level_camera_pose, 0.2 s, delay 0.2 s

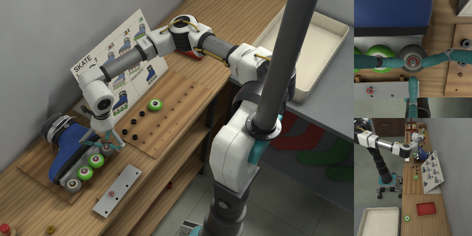R -201 1410 924, 0 100 0, 90 0 44, 30, tips 0 -22 168, 19 11 168, -18 11 168. Base. Camera 1487, 3 80 60, 100 -4 0
R450853481500600500590500544030t500500500i500500500m500500500 B500500500

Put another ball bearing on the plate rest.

R450858481500600500590500544030m499499500
